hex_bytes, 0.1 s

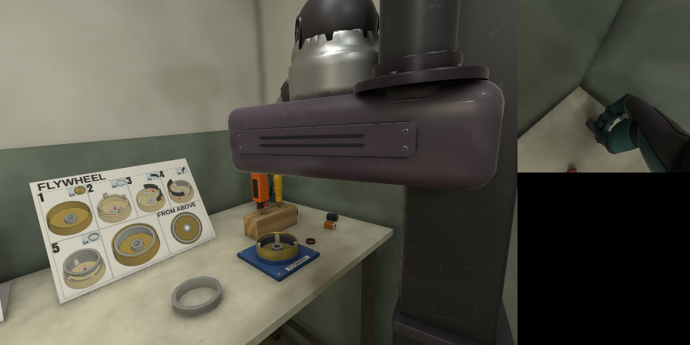R 31 337 1104, -7 100 6, 66 0 75, 3, tips 15 37 124, 24 55 126, 6 56 125, -10 40 61, -21 39 56. Base. Camera 374, -1 20 98, 100 7 0

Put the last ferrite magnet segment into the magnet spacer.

7CF7EF6FA800800800FFF800800800800800800800800800800800800800800800800800800
